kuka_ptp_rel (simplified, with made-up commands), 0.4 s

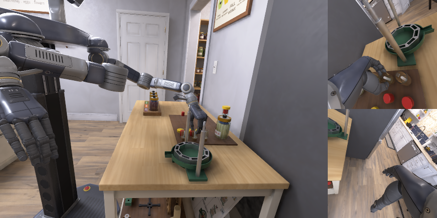R joints -11 78 84 132 -47 -107 -92, 321 -398 208, 0 0 -100, 96 -30 0, 96, tips 15 -12 123, 21 106 124, 4 106 125, -13 107 122, -28 104 102. L joints 22 67 -69 40 82 -55 -39, 683 146 69, 0 0 -100, -69 72 0, 27, tips 15 -25 124, 23 -66 125, 6 -66 125, -10 -40 65, -21 -39 59. Torso joints 592. Base. Camera 661 -646 406, -19 94 -28, 98 21 5

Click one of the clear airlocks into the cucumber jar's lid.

R: PTP_REL {A1 0.01, A2 0.01, A3 -0.02, A4 0.06, A5 -0.01, A6 -0.06, A7 -0.05}
L: PTP_REL {A1 4.12, A2 4.11, A3 0.81, A4 8.43, A5 -2.26, A6 -5.73, A7 8.06}
L: GRIP(10.7)
L: SET_thumb({thumb_x 2.1, thumb_y -10.0, thumb_z -5.6})
L: SET_index({index_x -0.3, index_y 7.2, index_z -3.5})
L: SET_middle({middle_x 0.0, middle_y 5.0, middle_z -2.2})
L: SET_ring({ring_x 0.0, ring_y 0.0, ring_z -2.4})
L: SET_little({little_x 0.5, little_y 0.0, little_z -1.9})
